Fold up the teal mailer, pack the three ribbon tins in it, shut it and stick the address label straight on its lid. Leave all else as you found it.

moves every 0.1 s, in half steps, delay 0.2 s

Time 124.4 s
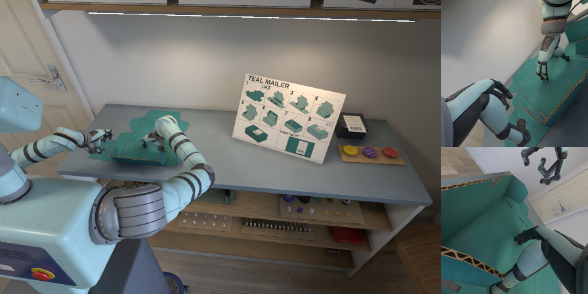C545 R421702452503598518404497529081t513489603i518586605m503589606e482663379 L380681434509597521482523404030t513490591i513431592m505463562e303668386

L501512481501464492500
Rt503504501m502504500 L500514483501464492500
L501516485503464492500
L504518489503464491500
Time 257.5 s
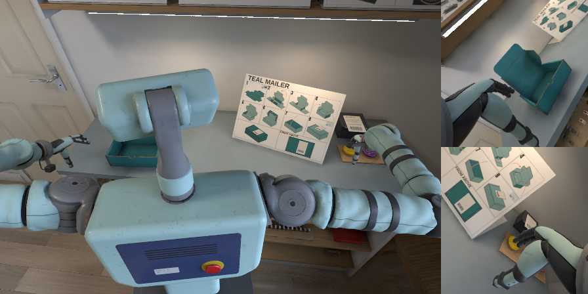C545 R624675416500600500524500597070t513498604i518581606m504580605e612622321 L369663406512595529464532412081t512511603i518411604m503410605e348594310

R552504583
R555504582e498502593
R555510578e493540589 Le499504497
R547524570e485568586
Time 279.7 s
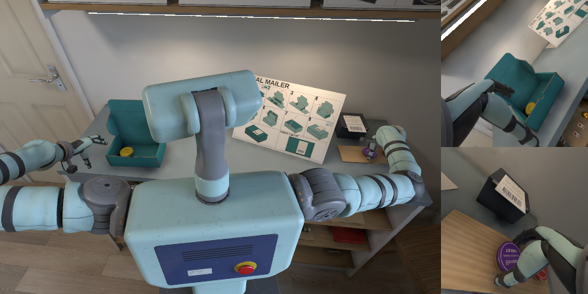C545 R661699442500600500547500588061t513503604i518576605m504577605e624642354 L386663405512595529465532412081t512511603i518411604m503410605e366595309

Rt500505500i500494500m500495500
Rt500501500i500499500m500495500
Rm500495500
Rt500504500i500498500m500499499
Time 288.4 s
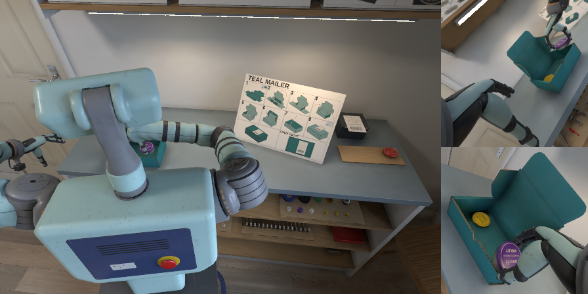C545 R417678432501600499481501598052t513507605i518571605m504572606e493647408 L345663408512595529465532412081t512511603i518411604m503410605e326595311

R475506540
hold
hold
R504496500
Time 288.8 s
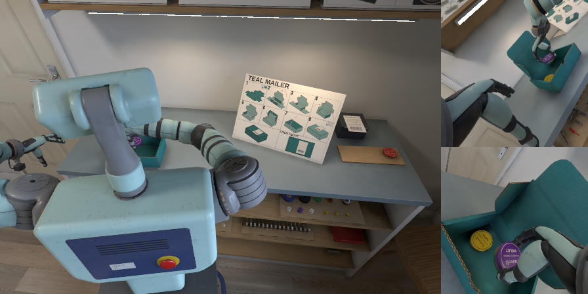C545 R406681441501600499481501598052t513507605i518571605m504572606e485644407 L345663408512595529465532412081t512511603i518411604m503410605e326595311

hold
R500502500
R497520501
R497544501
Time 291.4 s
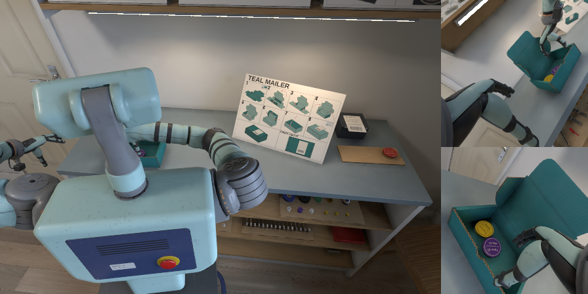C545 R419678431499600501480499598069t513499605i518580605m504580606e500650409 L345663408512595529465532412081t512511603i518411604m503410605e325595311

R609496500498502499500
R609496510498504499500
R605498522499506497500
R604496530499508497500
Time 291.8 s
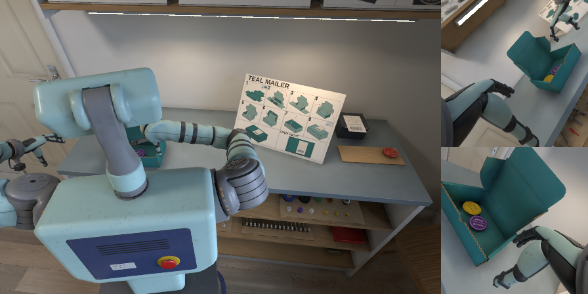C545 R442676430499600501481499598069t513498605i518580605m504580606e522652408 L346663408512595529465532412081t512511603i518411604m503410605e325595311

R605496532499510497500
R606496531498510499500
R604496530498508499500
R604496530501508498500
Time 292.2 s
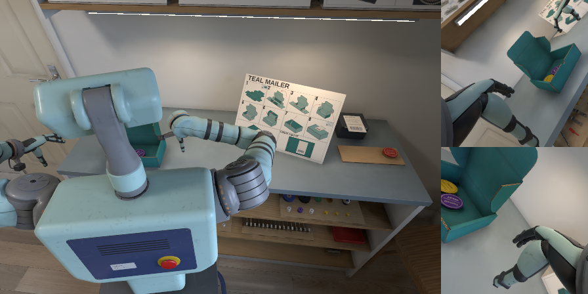C545 R464676436500600500487500599069t513498605i518580605m504580606e543650403 L345663408512595529465532412081t512511603i518411604m503410605e325595311

R604496524501508498500
R606496518500508500500e573488448
R607496510500508500500
R607496503500508500500
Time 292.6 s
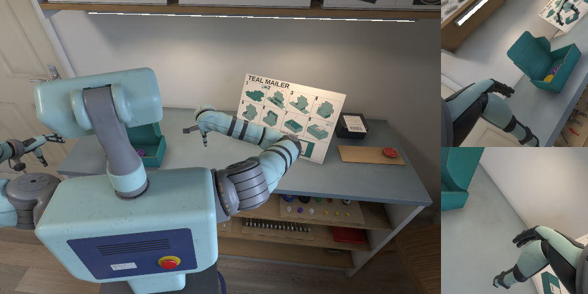C545 R484676442500600500492500600069t513498605i518580605m504580606e556648396 L346663408512595529465532412081t512511603i518411604m503410605e325595311

R608496501500510500500
R608496497501508498500
R606496490501508498500
R604496483500508500500
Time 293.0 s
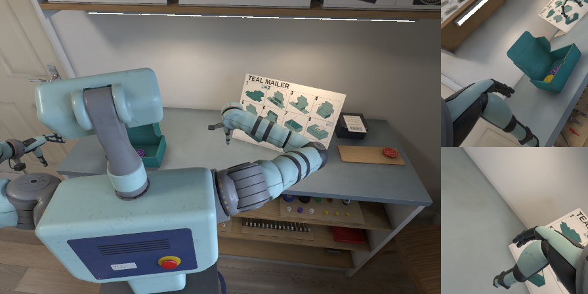C545 R511675445499600500499500600069t513498605i518580605m504580606e575640378 L346663408512595529465532412081t512511603i518411604m503410605e325595311

R605498475500508500500e545448419
R604498468500508500500
R603498463500508500500
R601498463501508498500
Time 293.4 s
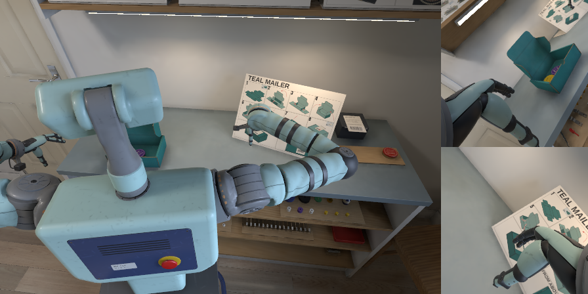C545 R531675442499600500504500600069t513498605i518580605m504580606e584632365 L346663408512595529465532412081t512511603i518411604m503410605e325595311

R589498467499506497500e508424439
R581498470498508499500e506488443
R590498469500516500500
R602498467500522500500
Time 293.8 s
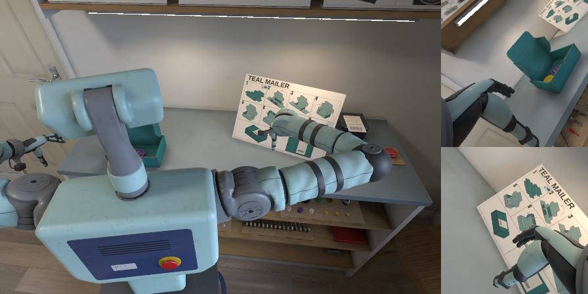C545 R554675434500600501509499600069t513498605i518580605m504580606e588613346 L346662408512595530465532412081t512511603i518411604m503410605e325595312

R607496465498528499500
R605498464498530499500
R602498467499530497500
R602498467499532497500
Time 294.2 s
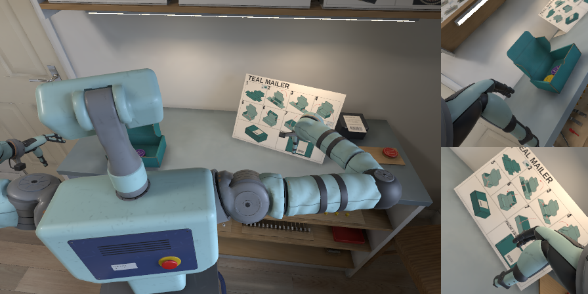C545 R574675429499600501523499597069t513498605i518580605m504580606e590621335 L346663408512595529465532412081t512511603i518411604m503410605e325595311

R604498468498532499500
R602498467498530499500
R568500476498520499500
R526500488501510498500
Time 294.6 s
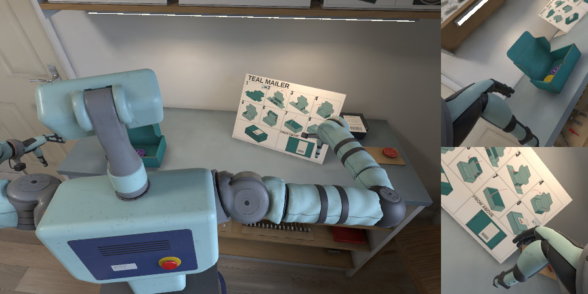C545 R599674422499600500547500588069t513498605i518580605m504580606e589625326 L346663408512595529465532412081t512511603i518411604m503410605e325595311

R503500497501504498500
hold
hold
B499495500
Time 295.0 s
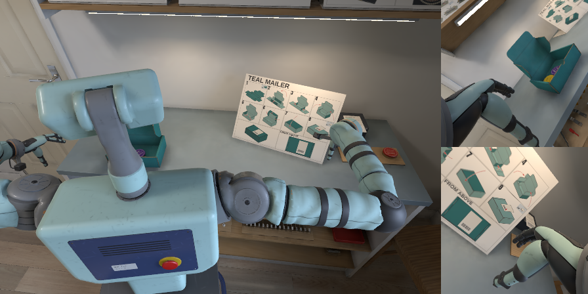C545 R605674420500600501553499585069t513498605i518580605m504580606e589626326 L346663408512595529465532412081t512511603i518411604m503410605e325595311

B497485500
B494473500
R512504496 B491461500
B489451500
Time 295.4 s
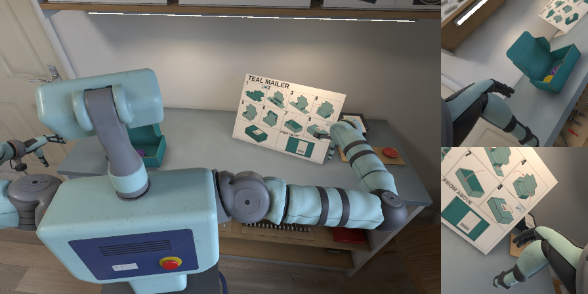C545 R608673420501600500553499585069t513498605i518580605m504580606e596626325 L348664408512595529465532412081t512511603i518411604m503410605e332595311

B488444499
B487440499
B486440500
B486441500
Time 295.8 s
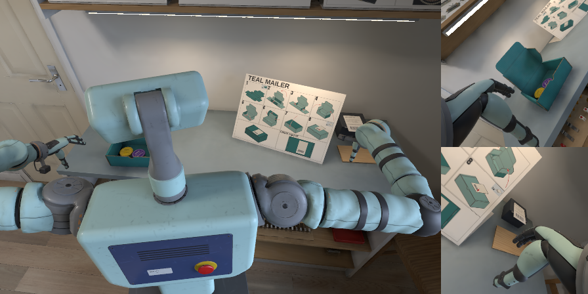C545 R633674416500600500553500585069t513498605i518580605m504580606e620626322 L373663405512595529464532412081t512511603i518411604m503410605e356595308

B488445499
B490452499
B491461500
B494472500
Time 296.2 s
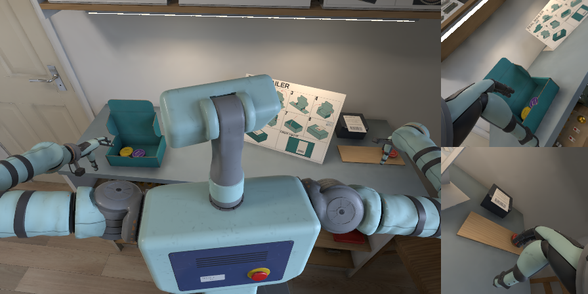C545 R658674413500600500553500585069t513498605i518580605m504580606e644626319 L399662402511595529464532412081t512511603i518411604m503410605e380595306

B497485500
hold
hold
hold
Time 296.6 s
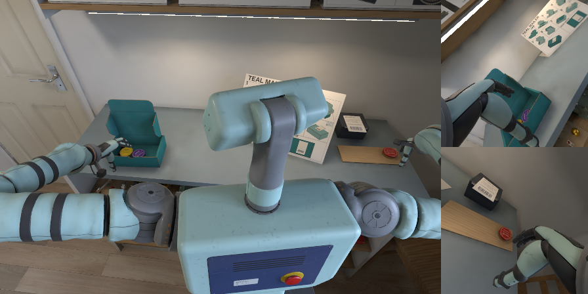C545 R669675412500600500553500585069t513498605i518580605m504580606e652626318 L410662401511595529464531412081t512511603i518411604m503410605e388595305

hold
hold
hold
hold
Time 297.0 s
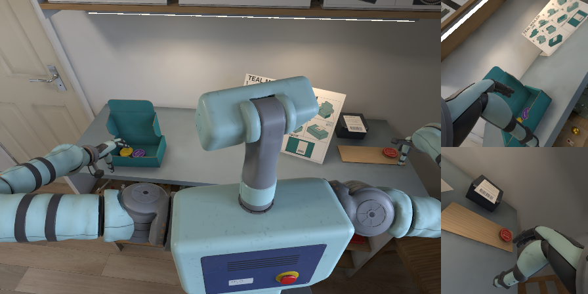C545 R668674412500600500553499585069t513498605i518580605m504580606e652626318 L408663401512595529465532412081t512511603i518411604m503410605e388595305

hold
hold
R517500534i500501500m500501500
R538504571
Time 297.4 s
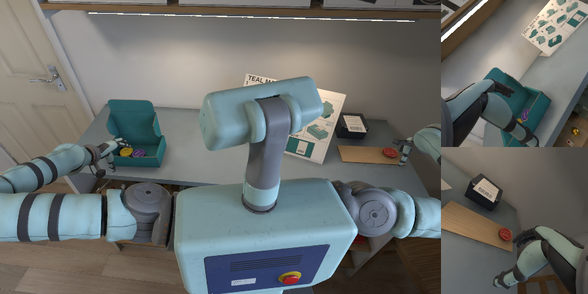C545 R668674412500600500553500585069t513498605i518580605m504580606e652626318 L409663401512595529464532412081t512511603i518411604m503410605e388595305

R545504585
R548504584e495498594 Le500500500
R548512579e489538588
R540526570
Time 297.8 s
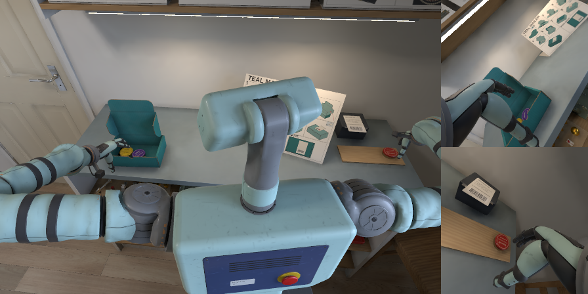C545 R674676425500600500553501585070t513498605i518580605m504581606e652622332 L409663401512595529464532412081t512511603i518411604m503410605e388595305

R524552551
R511572528
R505550510
R501516503
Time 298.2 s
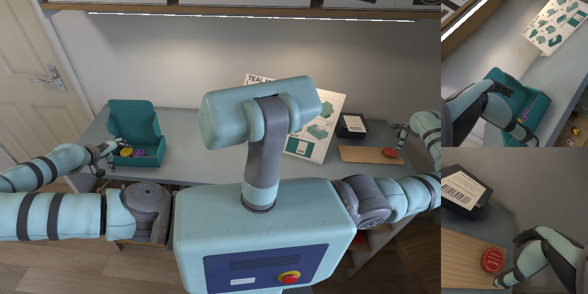C545 R682683440499600500553501585070t513498605i518580605m504581606e649633350 L409663401512595529464532412081t512511603i518411604m503410605e388595305

hold
hold
R498518499
R497540501
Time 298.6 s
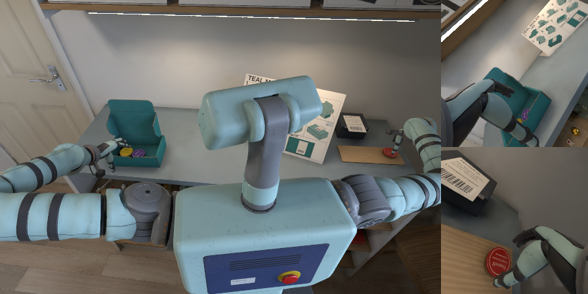C545 R683690442500600500553500585070t513498605i518580605m504581606e647638352 L409663401512595529464532412081t512511603i518411604m503410605e388595304

R497542501
R499532497
R499516497
hold
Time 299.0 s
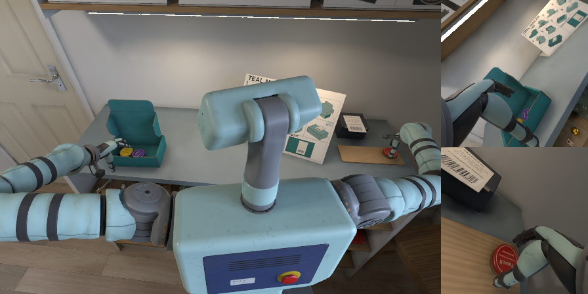C545 R683698442500600500553500585070t513498605i518580605m504581606e645643354 L409663401512595529464532412081t512511603i518411604m503410605e388595305

hold
hold
Rt500502500i500498500m500498500
Rt500505500i500495500m500496500
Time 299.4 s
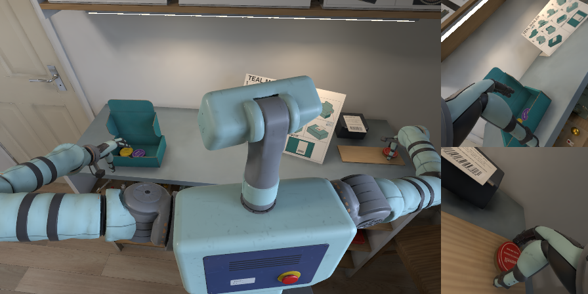C545 R683699442500600500553500585068t513499605i518580605m504580606e645643354 L409663401512595529464532412081t512511603i518411604m503410605e388595305

hold
Rt500504500i500496500m500496500
Rt500504500i500495500m500495500
Rt500504500m500495500
Rt500504500i500495500m500495500
Rt500501500i500495500m500495500
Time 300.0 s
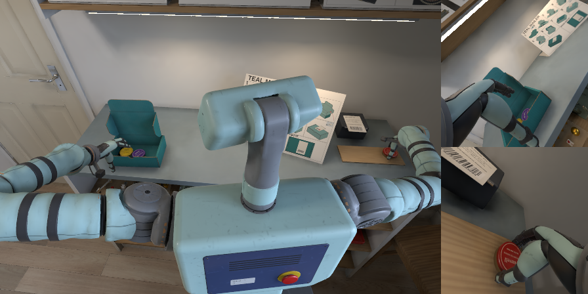C545 R683699442500600500553500585057t513504605i518574605m504574606e645643354 L409663401512595529464532412081t512511603i518411604m503410605e388595305

Ri500499500m500500499
Rt500507500i500497500m500499499
Rt500515499i500494500m500497499
Rt501519499i499490500m500495500
Rt501517499
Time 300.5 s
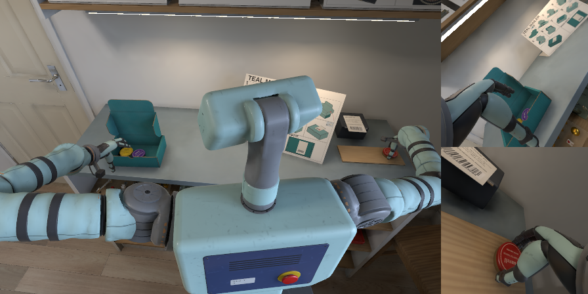C545 R683699442500600500553500585054t513505605i518571605m504572605e645643354 L409663401512595529464532412081t512511603i518411604m503410605e388595305

Rt501517498i499488499m500492499
hold
hold
R501490498m500493499
R501456498
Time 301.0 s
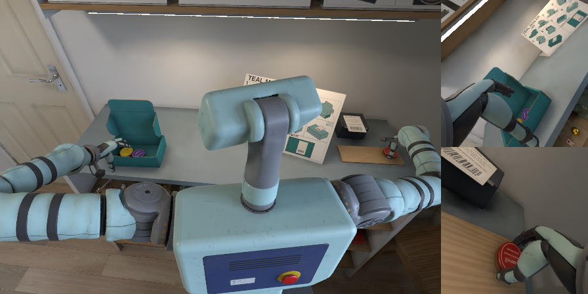C545 R683699442500600500553500585052t513507605i518571606m503571605e645643354 L409663401512595529464532412081t512511603i518411604m503410605e388595305

R500422496
R494406487
R487410476
R477430453
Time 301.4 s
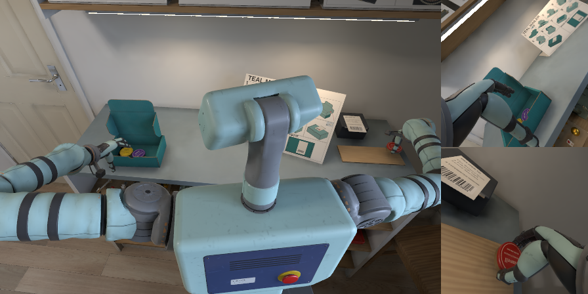C545 R683686441500600501553499585052t513507604i517571606m503571605e648635351 L409663401512595529464532412081t512511603i518411604m503410605e388595305

R466454430
R457474420e511430419 Le500500500
R452488416e505474417
R453492414
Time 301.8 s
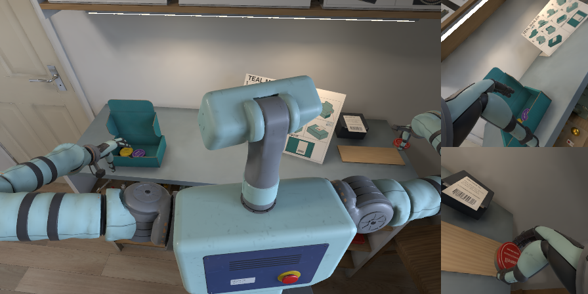C545 R676675428501600501553499585052t513507604i517571606m503571605e652620335 L409663401512595529464532412081t512511603i518411604m503410605e388595305

R460490419
R478492449497500501500
hold
R499498497
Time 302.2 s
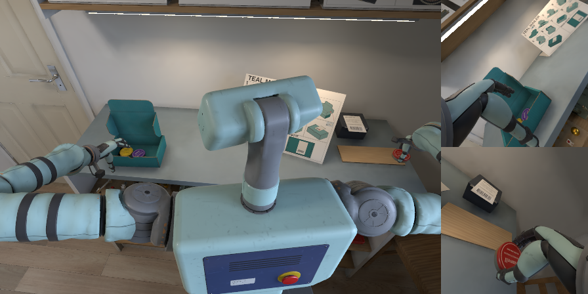C545 R668674413501600501553499585052t513507604i517571606m503571605e652622321 L409663401512595529464532412081t512511603i518411604m503410605e388595305

hold
hold
B501506500
B502517500
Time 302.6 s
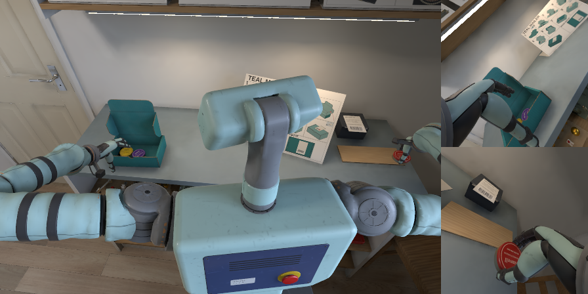C545 R668674413500600500553500585052t513507604i517571606m503571605e652622319 L409663401512595529464532412081t512511603i518411604m503410605e388595305

B503528501
B504539501
B505548501
B506556501
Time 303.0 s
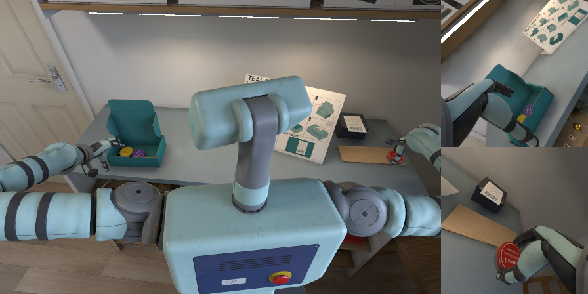C545 R657674413500600500553500585052t513507604i517571606m503571605e640622319 L398662401511595529464531412081t512511603i518411604m503410605e376595305

B507561501
B508563501
R501498498 B507563501
B507561501
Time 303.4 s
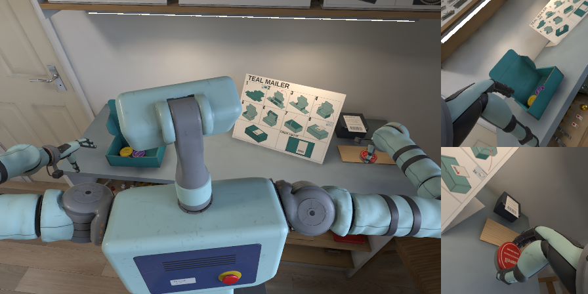C545 R630674413500600500553500585052t513507604i517571606m503571605e614622320 L370663401512595529465532412081t512511603i518411604m503410605e350595304

B507558501
Rt500518498 B506551501
B504542500
B503532500
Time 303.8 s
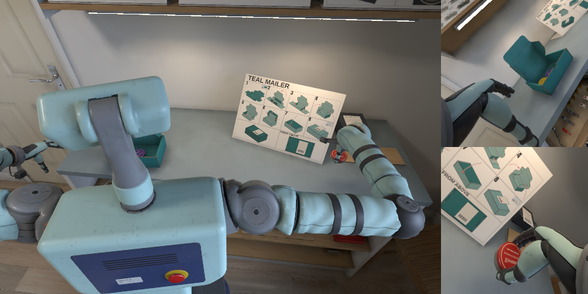C545 R604673414501600500552500585052t513507604i517571606m503571605e589622320 L344663401512595529465532412081t512511603i518411604m503410605e325595304

B502521501
B501509501
hold
hold
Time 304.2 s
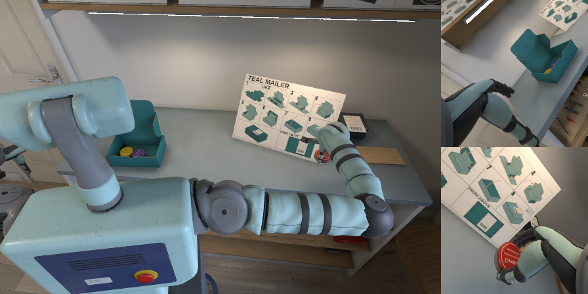C545 R593673414501600500552500585052t512507604i517571606m503571605e579622320 L334663400512595529465532412081t512511603i518411604m503410605e315595304

hold
hold
hold
hold
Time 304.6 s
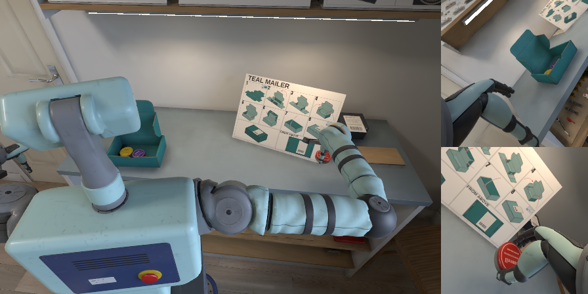C545 R595674414500600500552500585052t512507604i517571606m503571605e579622320 L336663401511595529465532412081t512511603i518411604m503410605e315595304

hold
hold
hold
Re500516496
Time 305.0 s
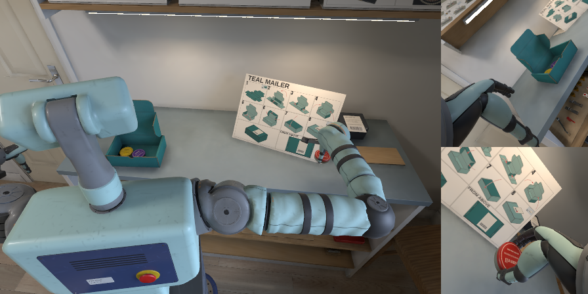C545 R594674414500600500552500585052t512507604i517571606m503571605e579622320 L335663400512595529465532412081t512511603i518411604m503410605e315595304

Re501530498
R494496500500498500500e497538501
R458498510500488500500e499524504
R418500521500476500500e500508511
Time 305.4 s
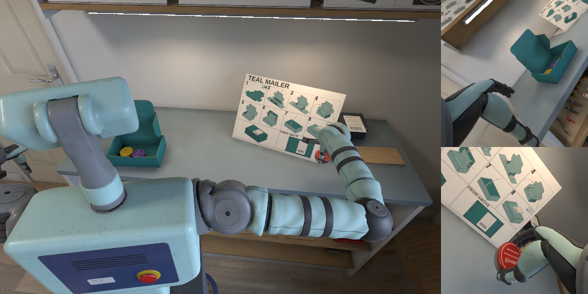C545 R594674414500600500552500585052t512507604i517571606m503571605e579625320 L335663400511595529465532412081t512511603i518411604m503410605e315595304

R399500527500470500500e502498518
R394500527500470500500e503488527
R392500526499470502500e503482531
R394500527501470503500
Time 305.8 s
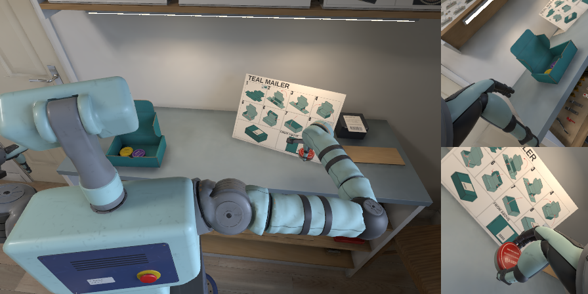C545 R574675419501600500534500594052t512507604i517571606m503571605e579627325 L335663400511595529465532412081t512511603i518411604m503410605e315595304

R396500528501472503500
R393498529501474503500
R395498530501480503500
R397496530499488502500e490496573 Le500500500
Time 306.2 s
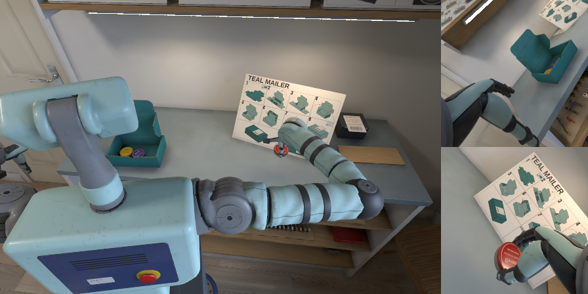C545 R551676426501600500513500599052t512507604i517571606m503571605e579622336 L335663400511595529465532412081t512511603i518411604m503410605e315595304

R398496533499492502500e487542576
R398496535501492503500e480570578
R396496534501492503500
R395494530501492503500
